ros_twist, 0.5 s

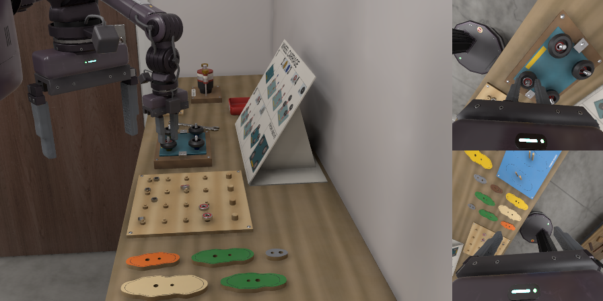R 373 -261 312, 0 0 -100, -74 -68 0, 110. L 369 368 60, 0 0 -100, 75 66 0, 29. Base. Camera 589 -914 571, -5 92 -39, 100 4 -2

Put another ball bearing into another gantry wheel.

right_twist: {linear: {x: 0.000, y: 0.001, z: 0.000}, angular: {x: 0.00, y: 0.00, z: 0.00}}
right_gripper: {position: 0.110}
left_twist: {linear: {x: 0.017, y: -0.045, z: 0.052}, angular: {x: 0.00, y: 0.00, z: -0.10}}
left_gripper: {position: 0.029}
cmd_vel: {linear: {x: 0.000, y: 0.000}, angular: {z: 0.000}}
